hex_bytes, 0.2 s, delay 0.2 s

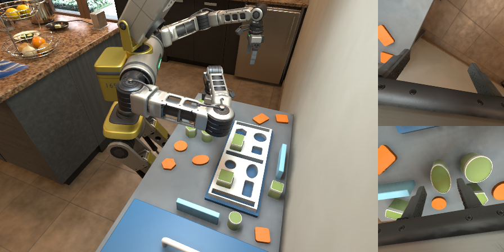R 100 678 821, 0 100 0, -31 0 -95, 58. L 313 535 1106, 0 100 0, 4 0 100, 110. Base. Camera 767, 0 68 74, 100 0 0

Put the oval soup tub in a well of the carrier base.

8038069318008017EE784800800800800800800000800800800
